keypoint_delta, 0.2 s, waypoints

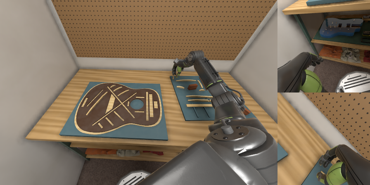R 281 471 647, -1 100 0, -21 0 98, 19, tips 15 30 124, 24 64 126, 7 64 125, -10 40 66, -21 39 59. L -254 660 -76, 37 92 11, 59 -14 -80, 96, tips 15 12 123, 21 -106 124, 4 -106 125, -13 -107 122, -28 -104 102. Base. Head -29 46. Camera 1434, 0 72 70, 100 0 0

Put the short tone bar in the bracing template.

R551501517499499496505499506t500499500i500501499m500500500r500500500l499501499 L500500500500500501500500501t500500500 B500500500 E501500
